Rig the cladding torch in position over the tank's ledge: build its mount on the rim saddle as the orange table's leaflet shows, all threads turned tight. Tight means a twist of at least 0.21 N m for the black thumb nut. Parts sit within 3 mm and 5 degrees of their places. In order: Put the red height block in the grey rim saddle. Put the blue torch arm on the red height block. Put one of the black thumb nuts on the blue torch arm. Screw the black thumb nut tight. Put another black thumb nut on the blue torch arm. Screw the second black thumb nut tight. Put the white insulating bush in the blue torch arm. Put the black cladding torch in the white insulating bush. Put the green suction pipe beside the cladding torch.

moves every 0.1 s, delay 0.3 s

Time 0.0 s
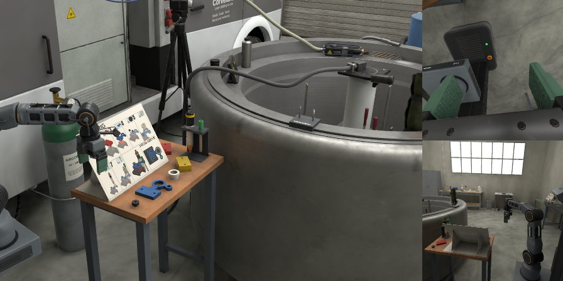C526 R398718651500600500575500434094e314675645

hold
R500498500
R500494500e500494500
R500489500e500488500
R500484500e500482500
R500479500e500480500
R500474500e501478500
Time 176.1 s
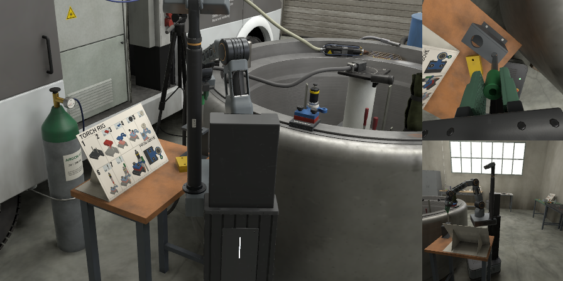C526 R496700791492597523596501530023e526626702

R545477473
R546478475
R547479476
R548481478499498499500
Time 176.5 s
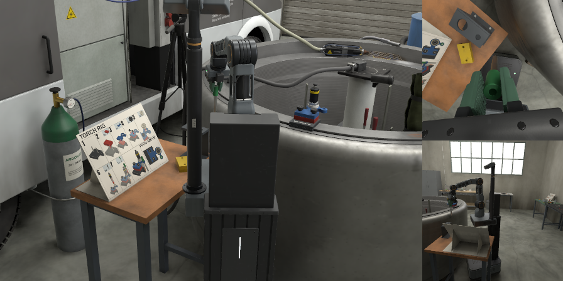C526 R512690782491597524595501530023e530624686

R549482481499494499500
R551482484499493499500
R552482486499492500500
R553484489500492500500
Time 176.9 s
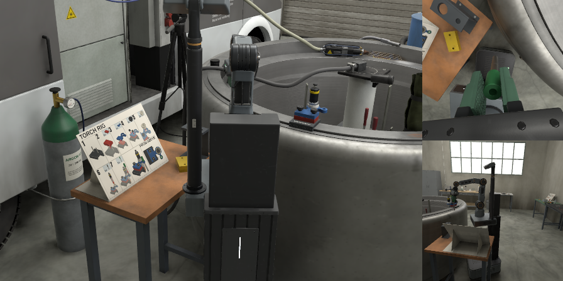C526 R532681772491597523595501532023e529625676

R554485491500492499500
R555486494499492499500
R555487497499492499500
R557488501500492499500
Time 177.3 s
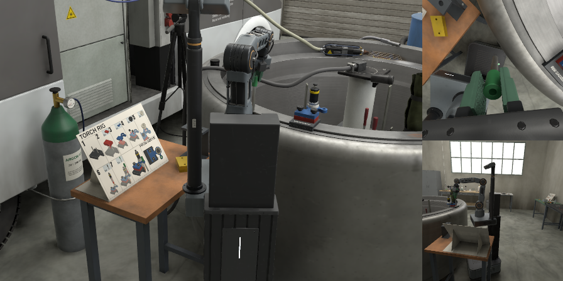C526 R554673768488597522590501543023e526625680

R557489504500492500500
R557491507500492500500
R556494510500493500500
R556496513500493499500
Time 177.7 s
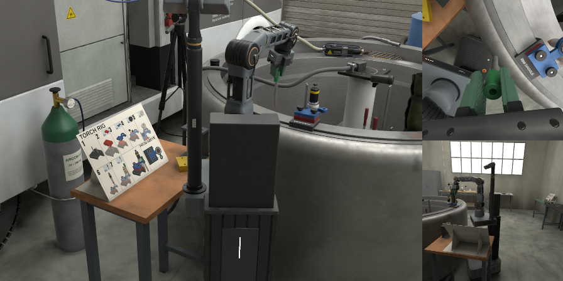C526 R577667767486597520585501553023e534625692

R556498515500492499500
R555501517500492500500
R555505519501492500500
R551513519501492500500
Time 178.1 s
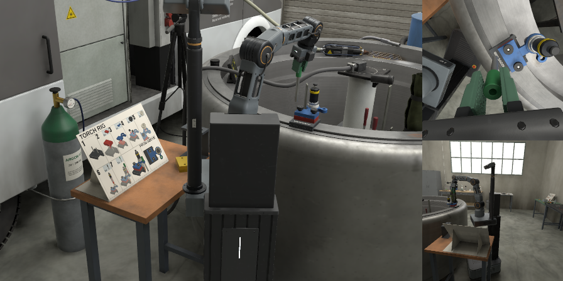C526 R600664773484597519578501562023e550629707

R545520518501493500500
R532525514501494500500
R518525508500496500500
R507516503500497500500
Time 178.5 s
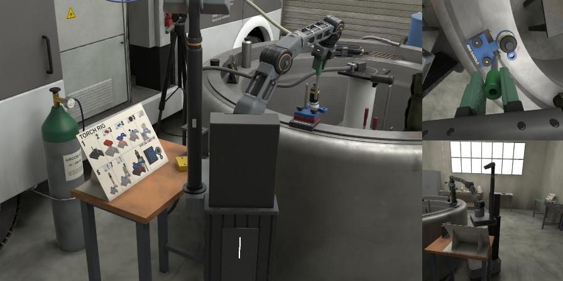C526 R621667781482597517570501571023e571644721

R502507501
hold
R500501500
hold
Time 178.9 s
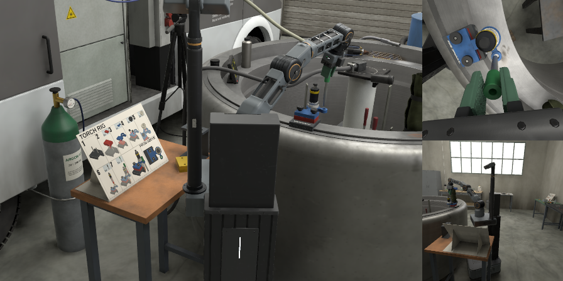C526 R628675784481597516566501575023e575649724

hold
hold
R500502500500500499500
R500505500
R500505500501500499500
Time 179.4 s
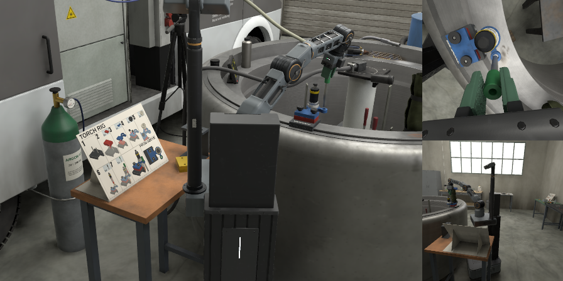C526 R628675784480597516566501575023e575649724

R500503500
R500503500
R500504500
R500505500
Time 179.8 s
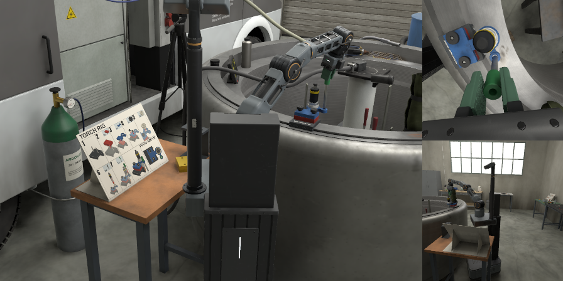C526 R628677784482597517566499575023e574648723

R500504500
R500502500
hold
hold
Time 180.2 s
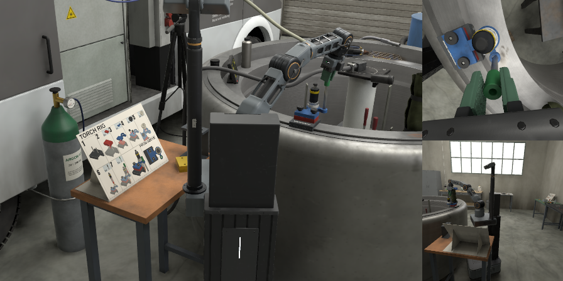C526 R628679784482597517566499575023e573647723

hold
R500512500
R500525500
R500531500
R500530500
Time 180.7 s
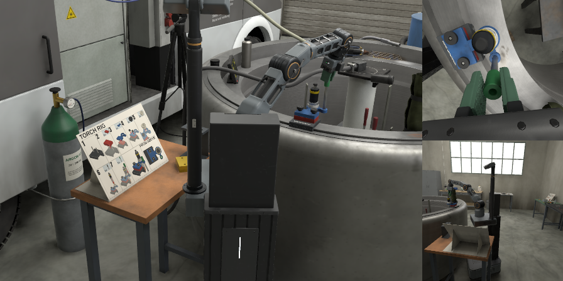C526 R628680784482597517566499575023e573647723

R500531500
R500531500
R500530500
R500529500
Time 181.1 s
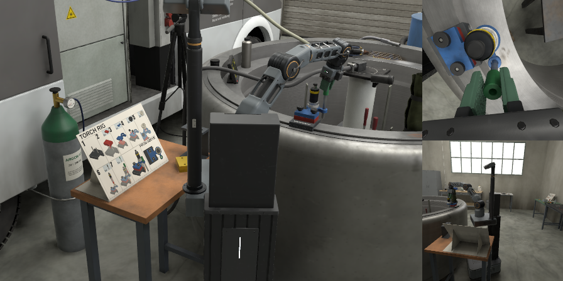C526 R628693784482597517566499575023e572646722

R500520500
R500509500
hold
hold
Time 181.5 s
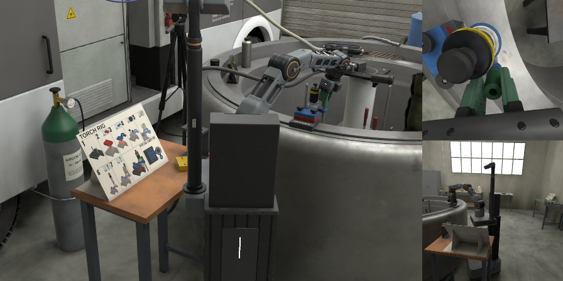C526 R628706784482597517566499575023e573646722

R500501500500500500512
hold
hold
hold
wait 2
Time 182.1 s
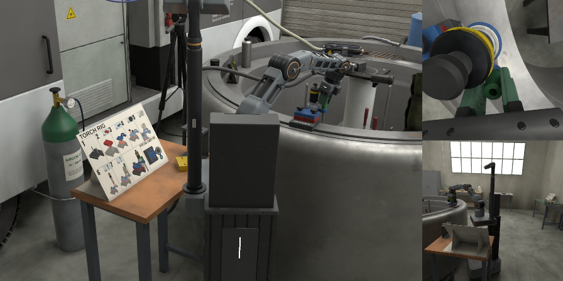C526 R628706784482597517566499575023e573646722

R500496499
R502488498
R503481497
R504479496
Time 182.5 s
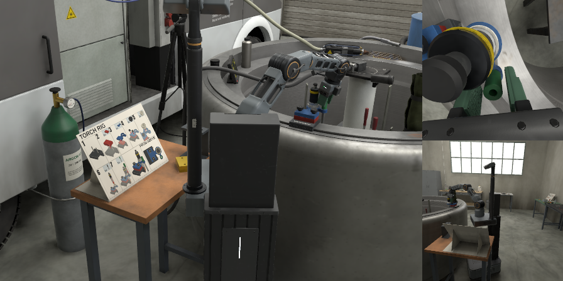C526 R628706784482597517566499575035e573646722

R502479492
R499477486
R496475482
R494474481
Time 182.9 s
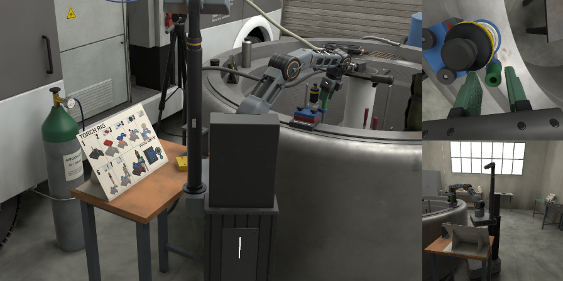C526 R630698782482597517566499575035e572645721

R490477475
R483483465
R477487458
R474488455
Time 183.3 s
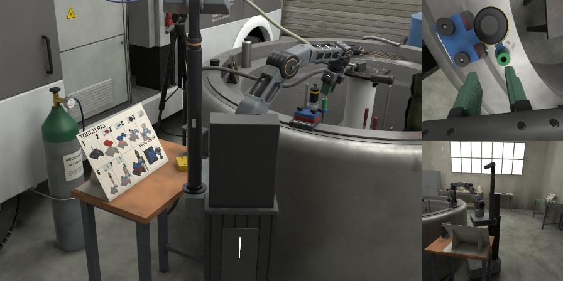C526 R628689775482597517566499575035e568639715

R480491465
R490496483
hold
hold
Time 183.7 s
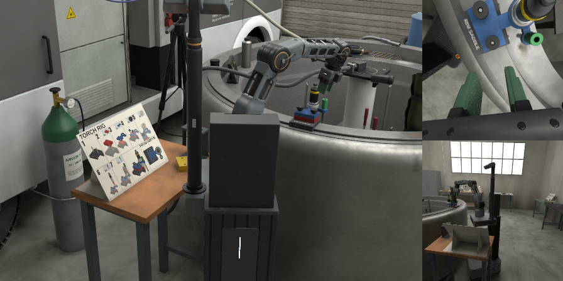C526 R619683756482597518566498575035e555630703

hold
R500499499
hold
hold
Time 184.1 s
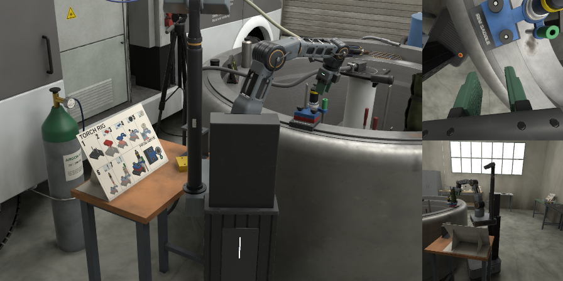C526 R618683755482597517566499575035e555630703

hold
hold
hold
hold
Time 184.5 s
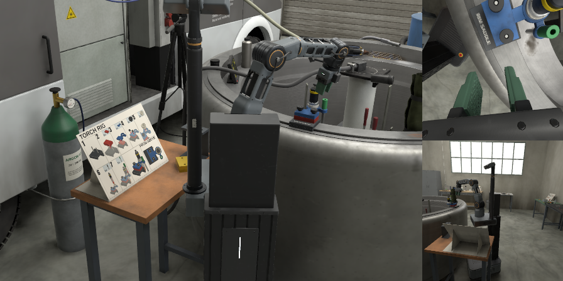C526 R618682755482597517566499575035e555630703

hold
hold
hold
hold
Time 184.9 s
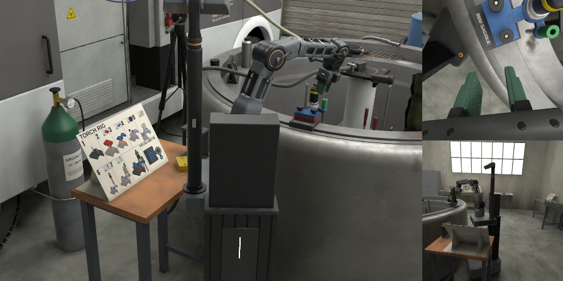C526 R618682755482597517566499575035e555630703

done
